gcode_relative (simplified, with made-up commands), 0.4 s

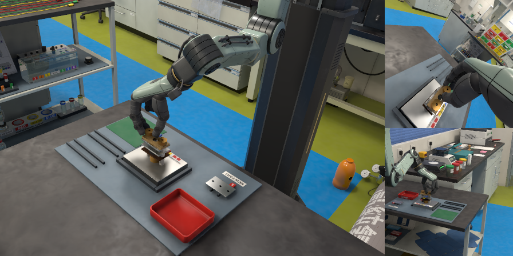R 580 -15 114, 0 1 -100, 30 -95 -1, 17, tips 20 38 148, 31 73 150, 8 74 149, -13 48 76. Base. Camera 1066 585 641, -61 -57 -56, -71 70 8

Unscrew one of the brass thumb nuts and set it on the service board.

G91 G1 X0.0 Y0.5 Z0.7 A-0.1 B0.1 C21.0 S0.9
M100 (thumb) 0.0 1.4 -0.4
M100 (index) -0.4 -0.9 -0.3
M100 (middle) -0.5 -0.9 -0.3
M100 (ring) 0.0 1.1 -4.8
